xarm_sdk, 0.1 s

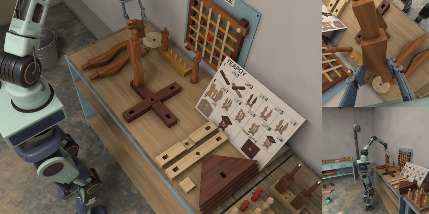R 584 138 313, 5 -30 -95, -84 51 -20, 54. Base. Camera -40 -829 1247, 37 46 -81, 79 -61 1
arm.set_servo_cartesian([583.8, 138.3, 313.0, -168.0, -13.1, -124.1])
arm.set_gripper_position(335)
base.move(0.0, 0.0, 0.0)

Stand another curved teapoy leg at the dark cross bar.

arm.set_servo_cartesian([613.0, 89.4, 327.0, -168.4, -27.2, -115.4])
arm.set_gripper_position(277)
base.move(-0.1, 0.1, 0.0)
